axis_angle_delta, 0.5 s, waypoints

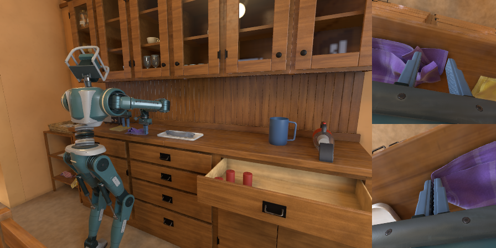R 403 -139 207, 0 0 -100, 11 99 0, 3. L 364 48 261, -1 0 -100, 0 100 0, 41. Base. Camera -829 -1259 599, 84 50 -20, 51 -86 -3

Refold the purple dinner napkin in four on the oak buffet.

right position: 0.0 0.0 0.0; gripper: 0.3
left position: 3.5 -1.7 -0.9; rotation: 0.21 -0.98 0.03 0.7
base: 0.0 0.0 0.0
